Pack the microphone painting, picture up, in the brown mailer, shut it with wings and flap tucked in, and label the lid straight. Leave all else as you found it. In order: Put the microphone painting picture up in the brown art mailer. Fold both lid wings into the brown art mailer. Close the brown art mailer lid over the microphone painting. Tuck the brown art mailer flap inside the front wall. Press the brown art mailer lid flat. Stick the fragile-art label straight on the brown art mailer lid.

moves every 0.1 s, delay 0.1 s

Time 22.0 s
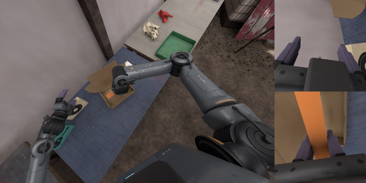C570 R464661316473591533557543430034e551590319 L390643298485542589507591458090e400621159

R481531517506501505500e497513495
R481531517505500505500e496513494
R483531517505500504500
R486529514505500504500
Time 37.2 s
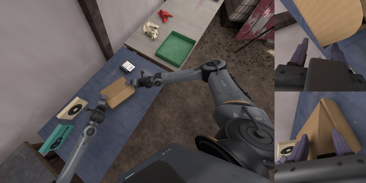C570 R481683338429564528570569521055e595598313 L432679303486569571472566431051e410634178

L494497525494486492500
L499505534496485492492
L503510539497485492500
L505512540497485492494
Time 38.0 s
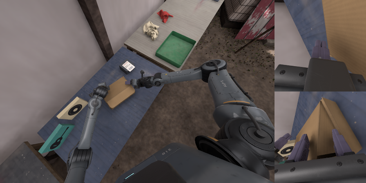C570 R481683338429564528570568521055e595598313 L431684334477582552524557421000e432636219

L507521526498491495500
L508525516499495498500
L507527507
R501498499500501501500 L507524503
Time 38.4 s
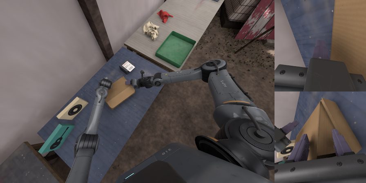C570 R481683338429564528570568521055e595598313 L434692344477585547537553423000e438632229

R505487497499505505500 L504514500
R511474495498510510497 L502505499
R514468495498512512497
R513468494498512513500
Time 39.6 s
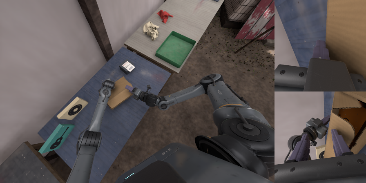C570 R481666317423533555532594489052e601614301 L436699345477585547537553423000e440631231

R490510478498507508500
R496515494499502502500
R497518505498500497500
R495519508496500495500
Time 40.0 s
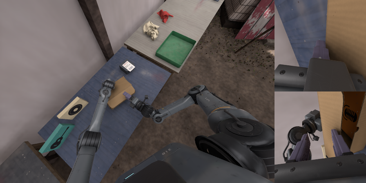C570 R477671307426525562519597483052e592627292 L436699345477585548537553424000e440631231

R493517510495500494500e493496508
R491515511494500493500
R490512513494500492500
R490510513495500492494
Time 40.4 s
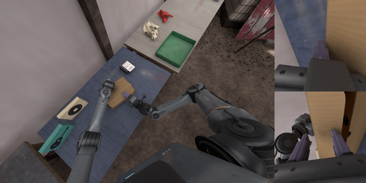C570 R474678311428536560527593476052e589626295 L436699345477585548537553424000e440631231

R492508511495500494500
R494507508496500495500 L501500500
R496504506498500497500
R498501503
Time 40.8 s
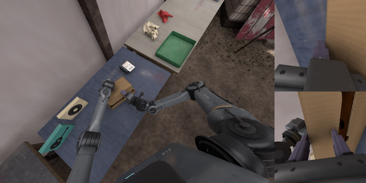C570 R471682315433548557536588469052e587624298 L436699345476584548537553424000e440631231

hold
hold
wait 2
R501505502500499499496
R502510501499498498491
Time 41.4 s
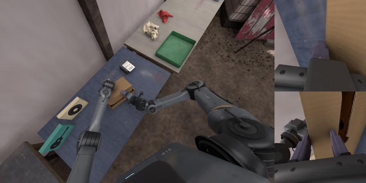C570 R470683315433549556537587469046e587624298 L436699345477585548537553424000e440631231

R502513500
R502512499500500500486
R503512498
R503512498500499499500
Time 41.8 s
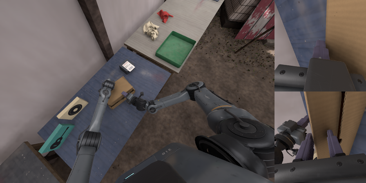C570 R471688314433550555539586468034e587625297 L436699345477585548537553424000e440631231

R502508498496499495500
R502505498492500490510
R503504497490500487500e501489510
R504506496490499487512
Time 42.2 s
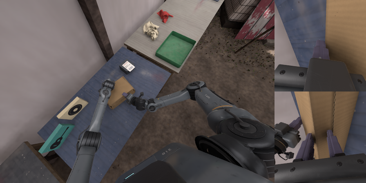C570 R473691313439561550547579461033e588624298 L436699345477585548537553424000e440631231

R505512496493499491500
R505519496
R503521497
R502520498 L500498499
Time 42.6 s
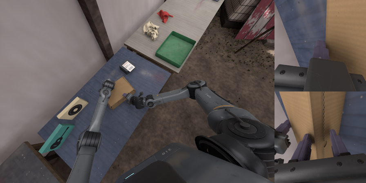C570 R474697312445571544555571455045e587623299 L436699345477585548537553424000e440631231

R502516498 L497482496
R502508499 L494467492500502500500e492509484
R506488501 L493469484500507500500
R512469505501501501496 L494479475501513500500
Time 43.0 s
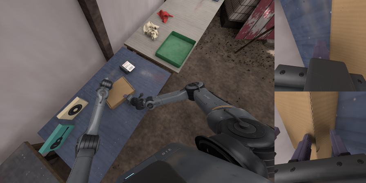C570 R475702311445571544555571456045e586625297 L434689343478585549535553423000e438633228

R516469521504501505500 L496488471502516501500
R517481536507501508492 L497494472502516501500
R517490545509501510500e517486505 L498496473502517500500
R516494549509501511488 L498496473502517500500
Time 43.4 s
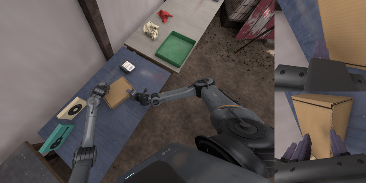C570 R482691322440563550548578460045e595619300 L433684330489583555516556418000e434640213

R516497549510501511500 L498497472501516500500
R517498548510501511497 L498497473501515500500
R518498548509501511500 L499499483501510500500
R517497549509501511496 L500500495
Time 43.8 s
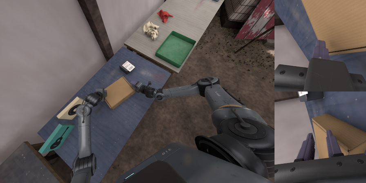C570 R490689346431542559532591473030e600616300 L432683318503582558496558418000e433643200

R517497550510501511500
R516498549510502511496
R513501545509502511500
R507505543507501509500
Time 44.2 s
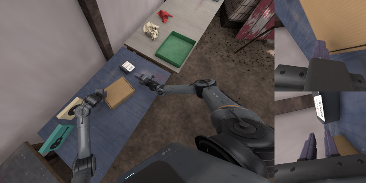C570 R497689365428523565518597485022e597619299 L432683318503582558495558418000e433643200

R495514537505501505500
R486521527502501502500
R487516513
hold
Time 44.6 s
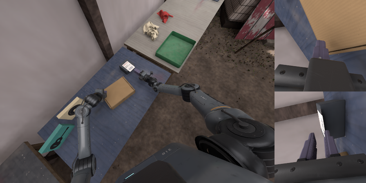C570 R494695379426514566510599491022e580628296 L432683318503582557495558418000e433643201

hold
R502500501500500500500
hold
hold
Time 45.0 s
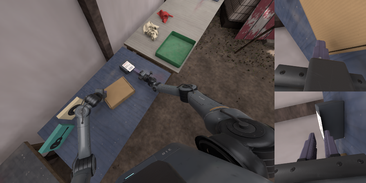C570 R494695380426514566510599491022e577629295 L432683318503582557495558418000e433643201

R494503505
R488505511
R484504513
R485504512500501500478
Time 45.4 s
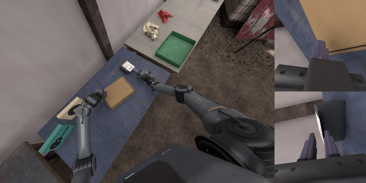C570 R490696383426514566510599491022e571630294 L432683318503582557495558418000e433643201

R490503510e462502493
R494503505e470500494
R497501503
hold
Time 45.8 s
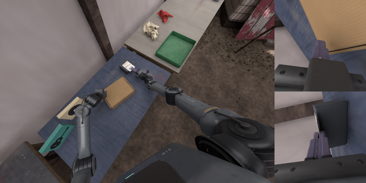C570 R487697386427513567510599491001e556631292 L432683318503582557495558418000e433643201

hold
hold
hold
hold
R498494502
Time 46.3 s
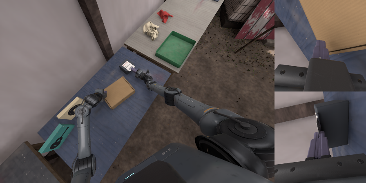C570 R486697386427513567509599491000e554631291 L432683318503582557495558418000e433643201

R497487503
R497479504
R496475503
R498472499
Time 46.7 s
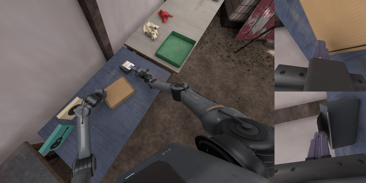C570 R485689387427514567510599491000e569626299 L432683318503582558495558418000e433644201

R498469495
R493470484500501499500
R487473471
R484477460499502500500
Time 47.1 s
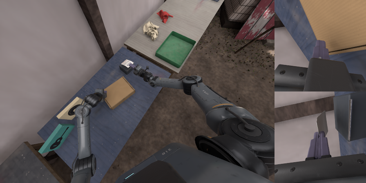C570 R483678382428515568511599490000e579619304 L432683319503582558495558418000e433643200

R483480457499502500500e514494502
R482484455499502499500e507498500
R482487455499503499500e501504496
R482493453499503500500e495510493
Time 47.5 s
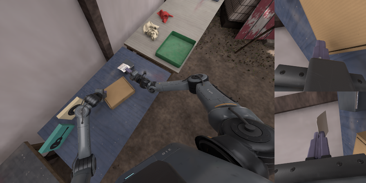C570 R475669361431517571512599488000e586617304 L432683318503582558495558418000e433643201

R482499452499503500500e489514490
R482505452499503499500
R482509454
R483515455500502499500
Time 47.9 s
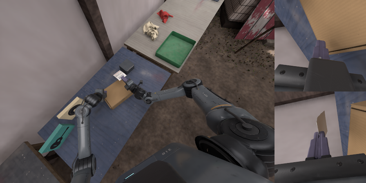C570 R468670343434519573513598486000e582622301 L432683318503582557495558418000e433643201

R483518455499503499500
R483519455499503500500
R484518459499503500500e472520476
R491511475
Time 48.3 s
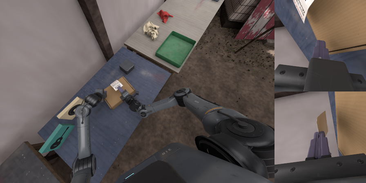C570 R461678323437520575513598484000e572633291 L432683318503582557495557418000e433643201

R497503493
hold
hold
R502512497 L510504509
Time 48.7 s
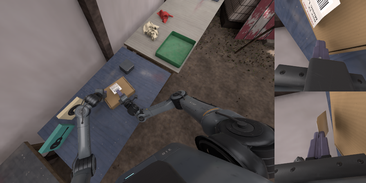C570 R459679319438521576513598484000e567635287 L432683318503582558495558418000e433643201

R504524495 L521508519
R506526495 L527509524
R505523495 L526510523
R503520495 L523510522500499500500
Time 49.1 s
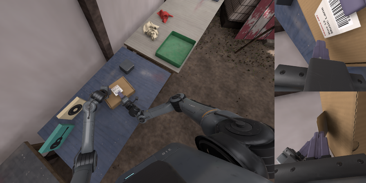C570 R461688317438521576513598484000e566638283 L441686327503582557496558418000e435642206

R503517496 L522511520
R502509498 L515516513
L507520506
L501516501
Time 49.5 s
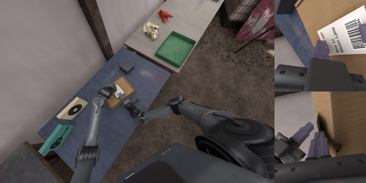C570 R462694316438521576513598484000e565640279 L449693334503582557496557418000e437640213

L500510500
L500506500
R500500501500500500513 L500504500
hold
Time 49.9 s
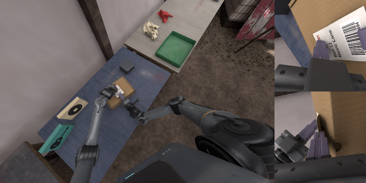C570 R462694316438521576513598484000e565640279 L449697334503582558496558418000e437640214

hold
hold
hold
hold
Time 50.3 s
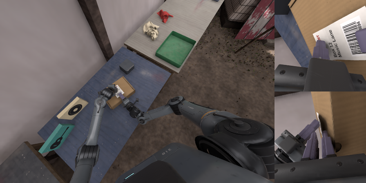C570 R462694316438521576513598484013e565640279 L449697334503582558496558418000e437640214

R502500498
R511498487
R521496475e515501498
R528498471500497500500e522499500
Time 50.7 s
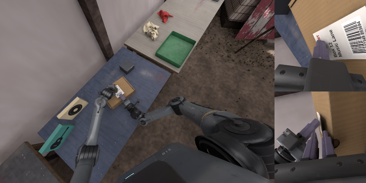C570 R465693312438521576513598484013e567640279 L449697334503582558496558418000e437640214

R529502475500495500500e529499498 L500502499
R524511486500494499500e528500496
R514519497499493499500e519498500
R506521508498493498500
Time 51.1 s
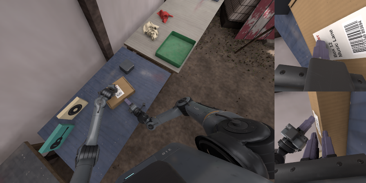C570 R476697304432522570516597484013e579640278 L449697334503582558496558419000e437640214

R501519513498493497500 L501502498
R497513513498495498500 L506502492
R496507510499497499500 L511503485e505507487
R497503504 L515503481
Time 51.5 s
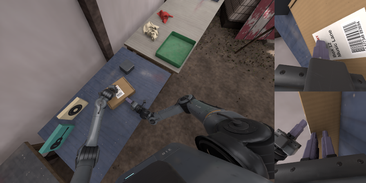C570 R476703309428526564519597483013e580638281 L450697332502581558496558419000e437641213

R499502502 L516503481
L515503482
L515503482
L515503482
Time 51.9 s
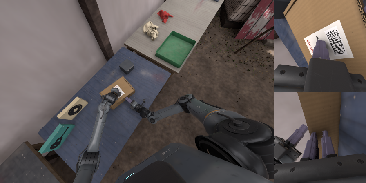C570 R475703309427525563520597484014e580638282 L456697325502581558496558419000e438643206

L515503482
L515503482
L514503483
L510502489
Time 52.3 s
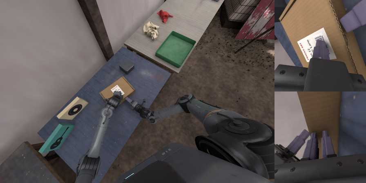C570 R475704309427526564520597484013e580638282 L462697318502581558496558419000e438645200

L504502495
hold
hold
R511491492499500500503 L500484497499500500510
R523482484499500500528 L499466494499500500531
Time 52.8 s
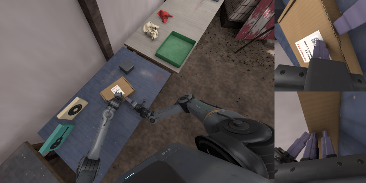C570 R475704309427526564520597484013e580638282 L463697316502582558496558419000e438645198

R530475487 L494461485
R531469495501500500540 L489465473500500500540e509506474
R530465499501500500540e532479515 L486468467500500500540
R530465500500500500540 L486469465500500499540
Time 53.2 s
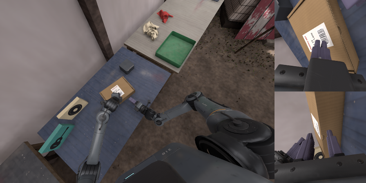C570 R487693305427526563520596483039e593633285 L461682309502582557496557418010e440647191

R530465502500500501540 L486470465500500500540
R528467501500500501526 L486472466500500500540
R518479501 L491483478500500500540
hold
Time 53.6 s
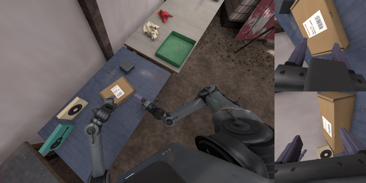C570 R500678305427527563520596482094e607622289 L455669294503582558496558419068e457650181

L497499500
R498500500
hold
hold
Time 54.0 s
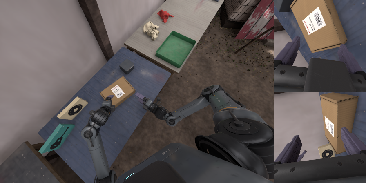C570 R501676305427526563519597483094e609621290 L454667292503582558496558418093e461650180

R499500500
hold
R499500500
hold
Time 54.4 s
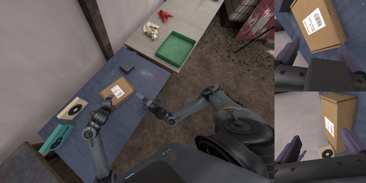C570 R501676305427526563519597483094e608621290 L454668292503582558496558418093e461650180

hold
hold
hold
hold
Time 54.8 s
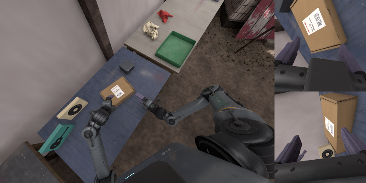C570 R501676305427526563520597483094e608621290 L454668292503582558496558418093e461650180

hold
hold
hold
hold
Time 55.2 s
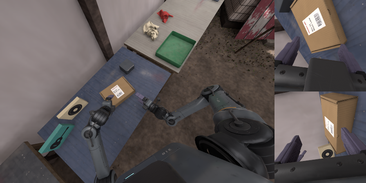C570 R501676305427526563520597483094e608621290 L454668292503582558496558418093e461650180

done
